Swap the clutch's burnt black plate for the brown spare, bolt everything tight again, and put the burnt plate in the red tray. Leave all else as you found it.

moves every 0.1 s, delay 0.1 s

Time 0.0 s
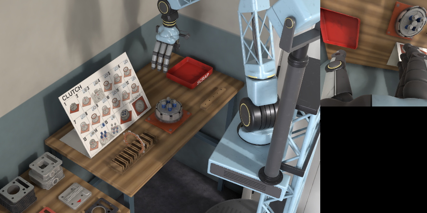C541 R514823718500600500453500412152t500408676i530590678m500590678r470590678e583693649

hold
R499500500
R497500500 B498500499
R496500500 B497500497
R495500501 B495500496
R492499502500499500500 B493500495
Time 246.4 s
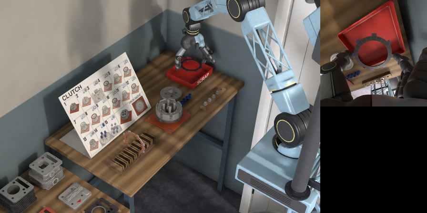C541 R545855752502600500595498531118t500427676i530627655m500568679r470610669e584723661

R504511510500512500500
R502507506500507500500
R502503503
Ri500503496
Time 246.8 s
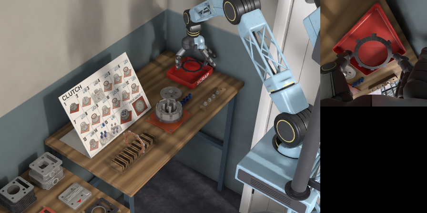C541 R546859755502600500599498515118t500427676i530625657m500568679r470610669e581727664

hold
Ri500502497
Ri500505496
Ri500502499
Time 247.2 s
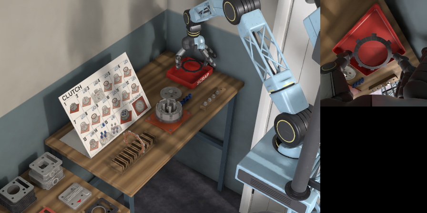C541 R546859755502600501599498515118t500427676i530625656m500568679r470610669e581728664

Ri500503497
hold
Ri500506494
Ri500506494
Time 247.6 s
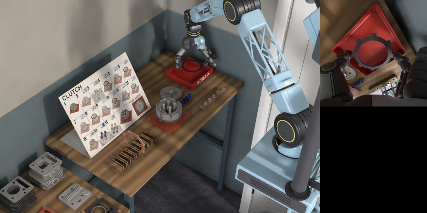C541 R547859755502600500599498515118t500427676i530624658m500568679r470610669e581728665

hold
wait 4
Ri500501500
hold
hold
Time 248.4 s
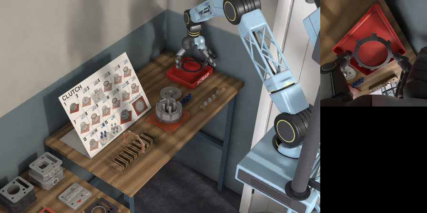C541 R546859755502600500599498515118t500427676i530624657m500568679r470610669e581727665

R501500501i500499500
Ri500495505
Ri500494505
Ri500494505
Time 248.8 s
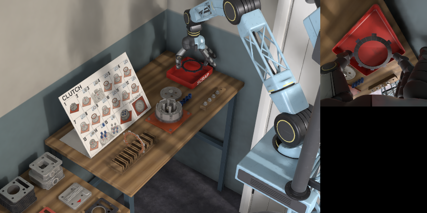C541 R547859756502600501599498515118t500427676i530622659m500568679r470610669e581728665

Ri500502499
Ri500503498
hold
Ri500503497
Ri500505495
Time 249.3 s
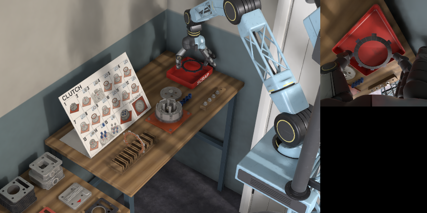C541 R547859756502600500599498516118t500427676i530621660m500568679r470610669e582728665

Ri500506494
Ri500506495
hold
Ri500506495
Ri500505494
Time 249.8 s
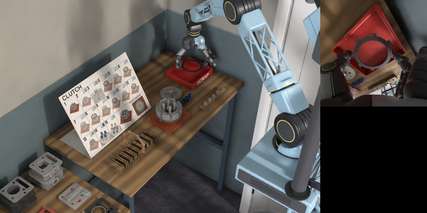C541 R546859756502600500599498516118t500427676i530623659m500568679r470610669e582728665

hold
Ri500505495
hold
R500500500500500500500
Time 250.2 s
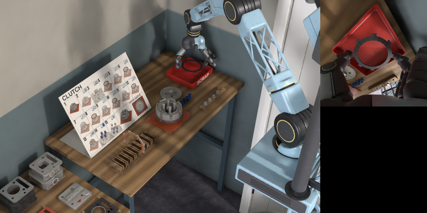C541 R547859756502600500599498515118t500427676i530622659m500568679r470610669e582728665

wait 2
R500501499
R499502497
R498505495
R496507493i500505495
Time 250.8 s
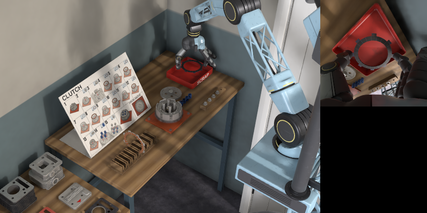C541 R546860755502600500599498515118t500427676i530625657m500568679r470610669e581728665

R496510493i500503497
R497512495i500502498
R498515497
R499517498
